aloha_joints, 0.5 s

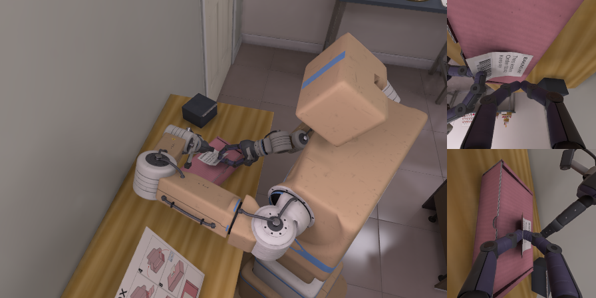R joints 38 25 -90 119 34 -59 52, 397 -1 99, 72 49 -49, 58 -2 82, 0, tips 0 -4 145, 0 6 145. L joints 98 17 -117 89 -27 5 4, 472 9 119, 19 -58 -79, 95 32 0, 0, tips 0 5 146, 0 -8 146. Torso joints 508. Base. Camera -91 583 1067, 41 -50 -77, -77 -64 1
[1.707, 0.298, -2.043, 1.545, -0.477, 0.094, 0.078, 0.00, 0.000, 0.005, 0.146, 0.000, -0.008, 0.146, 0.658, 0.429, -1.571, 2.079, 0.587, -1.035, 0.902, 0.00, 0.000, -0.004, 0.145, 0.000, 0.006, 0.145, 0.508, 0.000, 0.000, 0.000]

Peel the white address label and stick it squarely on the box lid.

[1.642, 0.273, -2.061, 1.488, -0.439, 0.086, 0.027, 0.00, 0.000, 0.003, 0.145, 0.000, -0.005, 0.145, 0.598, 0.398, -1.091, 2.083, -0.499, -1.119, 1.652, 0.00, 0.000, 0.025, 0.124, 0.000, -0.035, 0.112, 0.508, 0.000, 0.000, 0.000]
